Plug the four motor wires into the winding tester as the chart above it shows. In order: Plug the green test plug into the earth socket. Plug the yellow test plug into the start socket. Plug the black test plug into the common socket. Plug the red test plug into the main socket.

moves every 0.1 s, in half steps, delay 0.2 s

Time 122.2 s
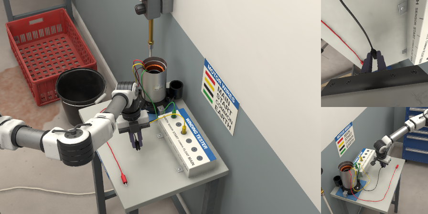C548 R489873538516596477597489522014e448791470

R536470507533516491500
R538472508532518493500
R538474508534518494500
R538478508535518493500
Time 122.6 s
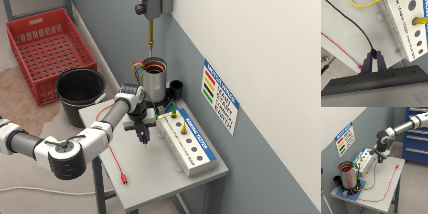C548 R496866540519598499598481506014e443793461

R539480507535518493500
R540480508535516493500
R542484506534516494500
R542486506534518494500
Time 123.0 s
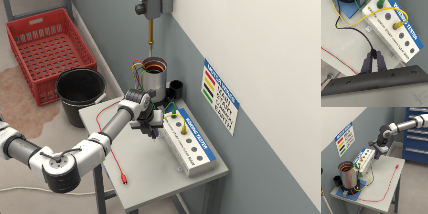C548 R504861541525595520597477488014e440799454

R542488506535518493500
R539492507535518493500
R539494504535518493500
R539496504534518494500
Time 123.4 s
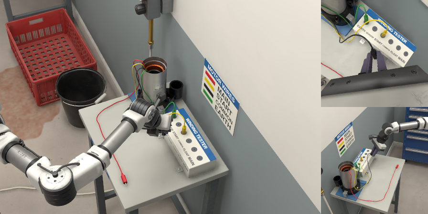C548 R513858543532586539593479470014e437808449

R539498504534518494500
R536502504535518493500
R534506503533518491500
R533508501532518493500
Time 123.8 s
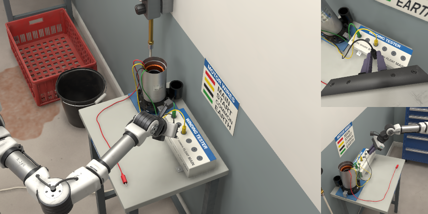C548 R521857544542573554587484454014e434818446

R533512501534518494500
R537520505532516493500
R540530508526514493500
R532530509515508497500
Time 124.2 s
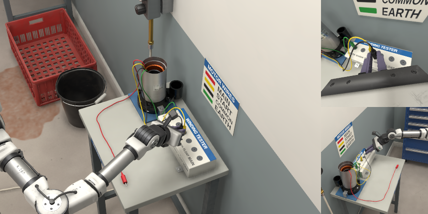C548 R528859545552556564580493440014e431831445

R519522505506504500500
R507512504
R502504501
hold
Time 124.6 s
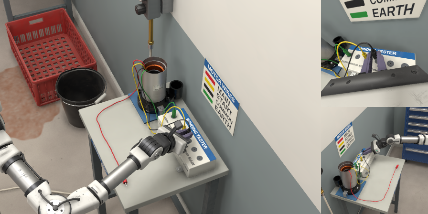C548 R534865547558547567576500435014e431840448

hold
R500500500
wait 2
R500502500
R501506498503500500500
R503510497
R503510497
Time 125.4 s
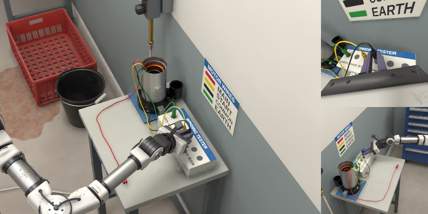C548 R534865547558547567576499435014e432840448

R501510498
R500512500
R500512500
R501512498
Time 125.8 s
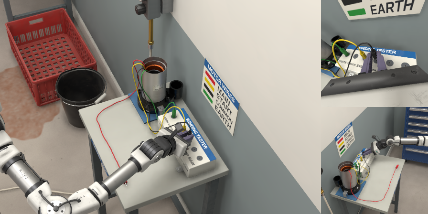C548 R535867547558546567576500435014e431842449

R501512498
R500514500499500502500
R500518500
R502518501497500503500
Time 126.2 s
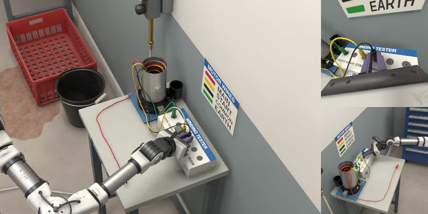C548 R535869547558545568576500435014e431843449

R503520500
R503522500
R503526500
R502530501495502503500
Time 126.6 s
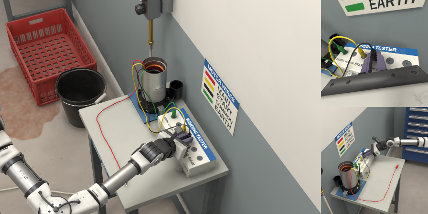C548 R535871547558546568576500435014e431844449

R502526501
R503530500495500506500
R503536500
R503540500
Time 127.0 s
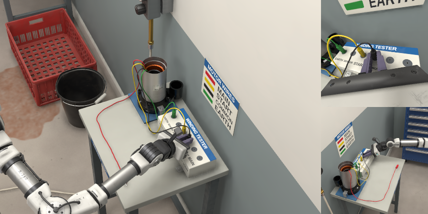C548 R535872547559545567576499434014e431844449

R503506500500500500500
hold
hold
hold
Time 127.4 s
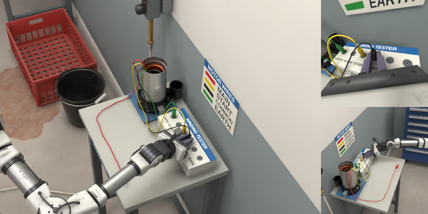C548 R535872547559544568576500435014e430845449

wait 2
R503504500
R503502500500500500500
R503498500501500498500
hold
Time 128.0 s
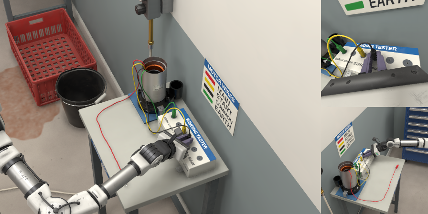C548 R535872547558545568576500435014e430845449

R503498500501502498500
hold
hold
R503496500501500498500
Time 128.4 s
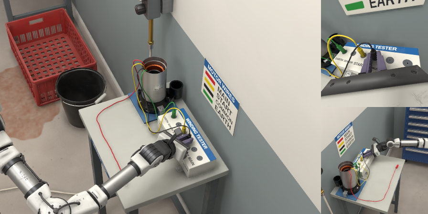C548 R535872547558544568576500435014e430845449

R503494500
hold
hold
hold
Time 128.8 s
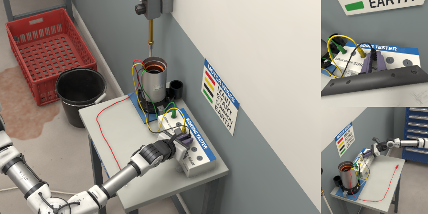C548 R535872547558544568576500435014e430845449

R500500500500500500500
hold
hold
hold
R500500500500500500514
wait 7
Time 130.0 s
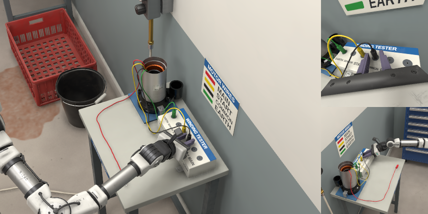C548 R535872547558544568576500435028e430845449

R484486484501500498500
R466472469498500499500
R450470460489494501500
R444478464476488503500
R449488470468484507500
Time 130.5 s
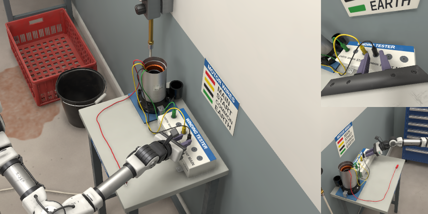C548 R530868542558545568576499435028e427844446

R455492475465482507500
R457494480465482507500
R457496480465482507500
R456498478465482507500
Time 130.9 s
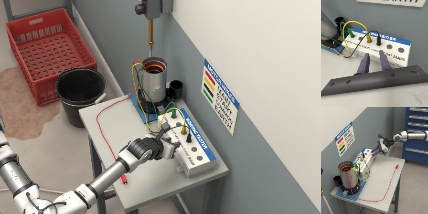C548 R520865536549561562583489445028e424833439

R456498478465482507500
R454500480465482507500
R454500480465482507500
R454502480465482507500
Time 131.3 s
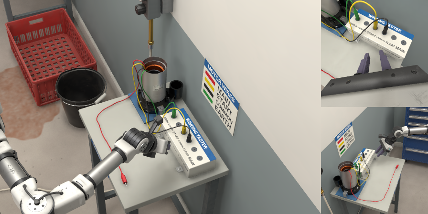C548 R511864531539578550590481460028e424820437

R454504480465484507500
R456506481465484507500
R456506481465482507500
R456506481465482507500
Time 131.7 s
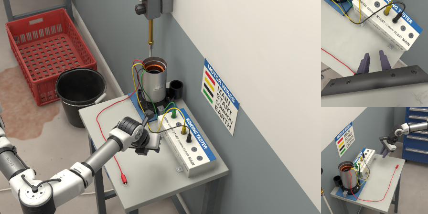C548 R501865526530590532595477477028e425808438

R457508482467484509500
R459510484467484509500
R460512485465482507500
R463514485465482507500
